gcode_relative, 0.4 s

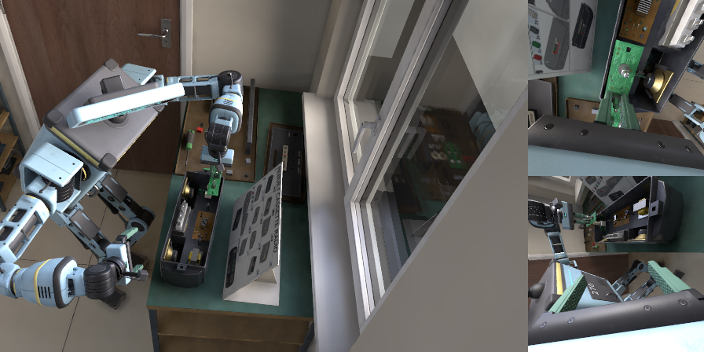R 394 -327 232, -5 85 -52, 37 -47 -80, 108. L 456 110 159, 0 1 -100, -96 -30 0, 15. Base. Camera 877 -946 1461, -15 65 -75, 92 36 13

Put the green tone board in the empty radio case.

T2 G91 G1 X21.9 Y-102.9 Z-0.1 A0.2 B-0.1 C-1.2 S8.5
